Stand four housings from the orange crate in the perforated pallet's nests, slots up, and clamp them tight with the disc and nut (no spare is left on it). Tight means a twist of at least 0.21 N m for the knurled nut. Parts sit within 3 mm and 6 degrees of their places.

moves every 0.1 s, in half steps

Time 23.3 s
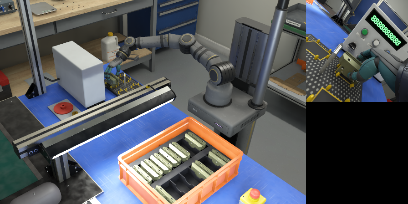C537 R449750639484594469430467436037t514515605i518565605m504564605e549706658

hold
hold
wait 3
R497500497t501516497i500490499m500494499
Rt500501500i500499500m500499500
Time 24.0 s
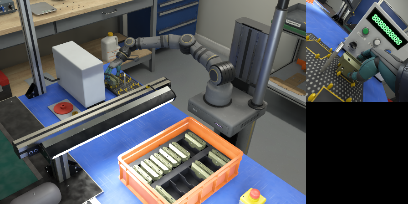C537 R449751639484594469430467436038t514514605i518565605m504564605e549706658

R495498496t500499500i500501500m500501500
R497498495t500499500i500502500m500502500
Ri500502500m500503500
Rt500499500i500503500m500503500
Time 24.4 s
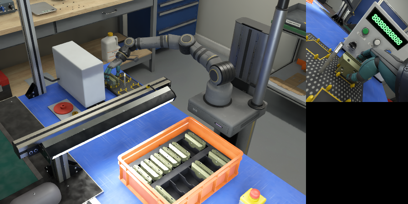C537 R449751639484594469430467436044t513510605i518567606m504566606e548706658

R498498499t500493499i500508500m500508500
Ri500506500m500505500
Rt499496500i500502500
R500496497t499500500
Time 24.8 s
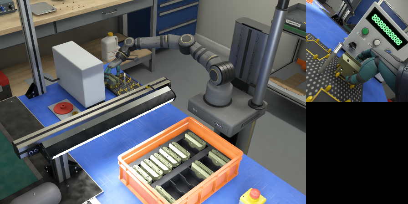C537 R449751639484594469430467436055t513505604i518573606m504572606e548706657

R500480497503500497500t500502500m500499500
R500456497507502495500t500502500
R504422495513502490500
R513396490519502487500t500501500
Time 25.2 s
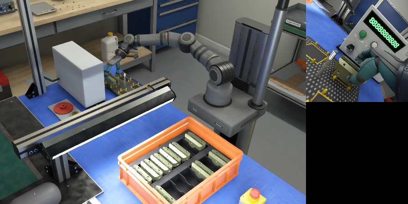C537 R449745639486595472429471436053t513506604i518572606m504572606e548702656

R537388474524500484500
R564402455525500482500
R591434435523500482500e576384478
R607460422520502483500
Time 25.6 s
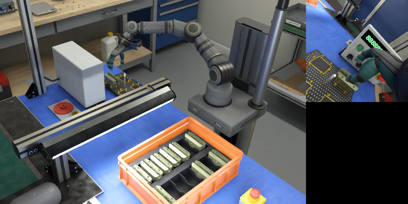C537 R458728633495599486427487433052t513507604i518572606m504571606e555684652

R615480416518502484500
R616486415518500484500
R616488415518500484500
R616486415517500483500
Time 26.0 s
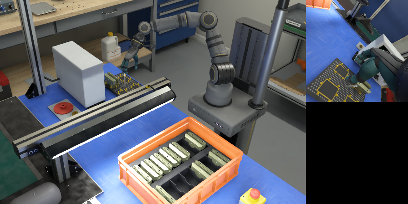C537 R478724619504600498426501433052t513507604i518572606m504571606e571667645

R616486415517500483500
R616488415517500483500
R614490413516500484500
R614490410516500484500
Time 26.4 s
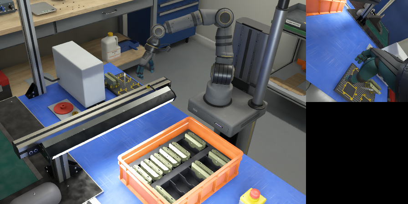C537 R498722605512599508426515434052t513507604i518572606m504571606e586657632

R613488409514500486500
R610488407513500487500e561510512
R607488404511502491500
R604488401506502492500
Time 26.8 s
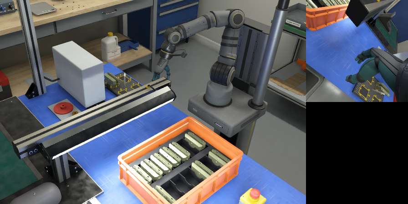C537 R518721590520597516427526437052t513507604i518572606m504571606e597658632

R599490398
R597492394
R591494388499500502500
R586494385497500503500
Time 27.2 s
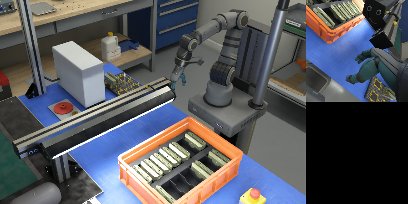C537 R535720572521596518427528438052t513507604i518572606m504571606e602659632

R574494377495498503500
R564494371493498505500
R549494364492498504500
R537494359493500505500
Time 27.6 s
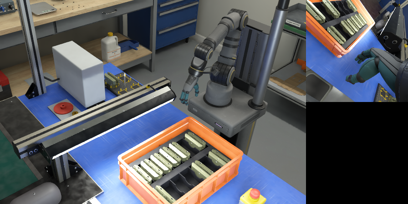C537 R547720551518597517426525437052t513507604i518572606m504571606e599656626

R520492355493500505500
R508492353493500505500
R494500354491498505500
R488516365491498505500
